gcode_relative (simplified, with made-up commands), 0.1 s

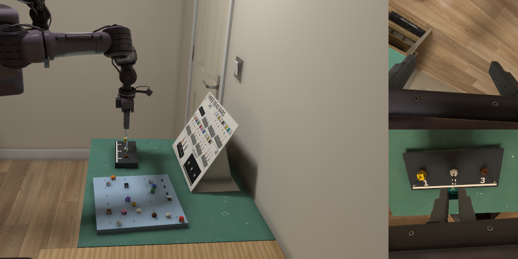R 531 -76 146, 0 0 -100, -43 -90 0, 13. L 351 375 319, 0 0 -100, 0 100 0, 110. Base. Camera -267 -1477 764, 59 72 -36, 79 -61 8

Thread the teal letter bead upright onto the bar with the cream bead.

T1 G91 G1 X0.1 Y-0.1 Z-0.5 A0.0 B0.0 C0.0 S0.2
